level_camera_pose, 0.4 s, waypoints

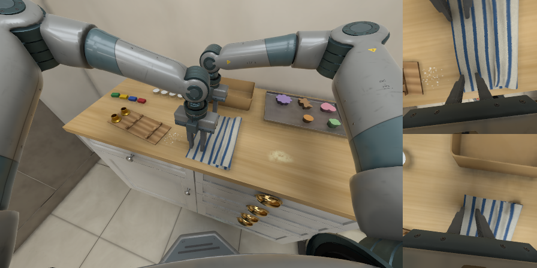R 34 456 496, -1 100 0, 94 1 -33, 32. L -17 452 333, -1 100 0, 95 1 -32, 32. Base. Head -6 49. Camera 608, 0 75 66, 100 0 0
R509614374499600500594501467032 L496613333499600500595501468032 B500500500 E500500

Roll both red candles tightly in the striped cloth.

R508614374500600500594500467025 L496614333500600500595501468025
